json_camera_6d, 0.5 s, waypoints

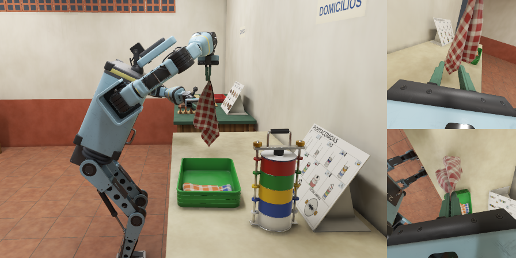R 78 -270 1643, -1 99 11, 100 1 -4, 2. L 43 -130 1887, 39 39 -83, -92 11 -38, 34. Base. Camera 580, 0 -97 -25
{"right": {"position": [0.078, -0.270, 1.643], "rotation": [0.044, -0.114, 0.992, 0.999, 0.013, -0.043], "gripper": 0.002}, "left": {"position": [0.043, -0.130, 1.887], "rotation": [0.061, -0.913, -0.404, -0.917, 0.108, -0.383], "gripper": 0.034}, "base": [0.000, 0.000, 0.000]}

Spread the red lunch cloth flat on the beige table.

{"right": {"position": [0.078, -0.270, 1.643], "rotation": [0.046, -0.114, 0.992, 0.999, 0.014, -0.044], "gripper": 0.000}, "left": {"position": [0.043, -0.130, 1.887], "rotation": [0.061, -0.913, -0.404, -0.917, 0.108, -0.383], "gripper": 0.034}, "base": [0.000, 0.000, 0.000]}
